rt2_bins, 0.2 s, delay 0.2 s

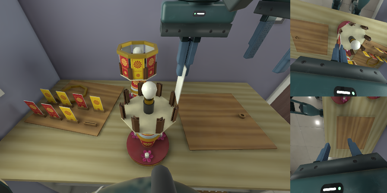R 382 -211 372, 0 0 -100, 93 37 0, 56. L 365 -46 347, -1 0 -100, -5 100 0, 1. Base. Head 6 41. Camera 113 9 483, 75 8 -66, 11 -99 0

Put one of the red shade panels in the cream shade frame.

0 128 128 128 128 128 128 125 128 129 125 128 130 126 255 128 128 128 128 128
